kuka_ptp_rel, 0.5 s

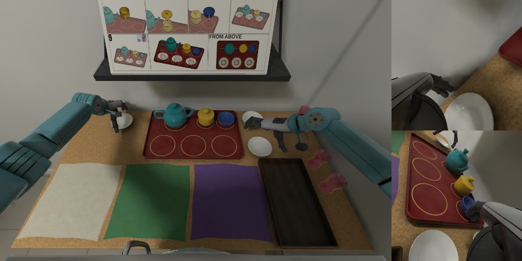R joints 34 45 -37 86 70 -55 -31, 509 -266 62, 2 1 -100, 67 74 2, 96, tips 15 -36 107, 21 130 107, 4 130 108. L joints 53 28 -45 45 45 -42 9, 645 341 29, 0 0 -100, -100 0 0, 96, tips 15 22 117, 21 -114 119, 4 -115 120. Torso joints 365. Base. Head 0 52. Camera 124 0 614, 61 0 -79, 0 -100 0

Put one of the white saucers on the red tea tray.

L: PTP_REL {A1 0.31, A2 -1.15, A3 0.05, A4 -2.70, A5 0.54, A6 1.42, A7 -1.46}
L: SET_thumb({thumb_x 0.1, thumb_y -0.5, thumb_z 0.7})
L: SET_index({index_x 0.9, index_y 2.8, index_z 1.5})
L: SET_middle({middle_x 0.1, middle_y 2.9, middle_z 2.0})
